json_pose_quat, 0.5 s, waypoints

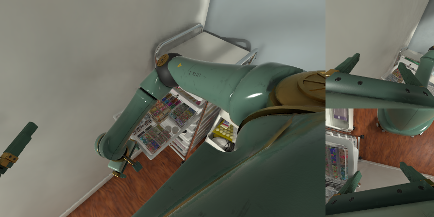R 371 -91 699, -1 -14 -99, -41 90 -12, 110. L 502 90 1041, 65 -76 -6, -76 -65 -1, 110. Camera 131 -51 1336, 44 -41 -80, -69 -72 0
{"right": {"position": [0.371, -0.091, 0.699], "rotation": [0.019, 0.208, -0.976, 0.065], "gripper": 0.110}, "left": {"position": [0.502, 0.090, 1.041], "rotation": [0.285, 0.661, -0.308, 0.622], "gripper": 0.110}}

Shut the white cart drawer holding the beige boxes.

{"right": {"position": [0.376, -0.166, 0.696], "rotation": [0.021, 0.158, -0.982, 0.099]}, "left": {"position": [0.502, 0.089, 1.041], "rotation": [0.287, 0.659, -0.311, 0.621]}}
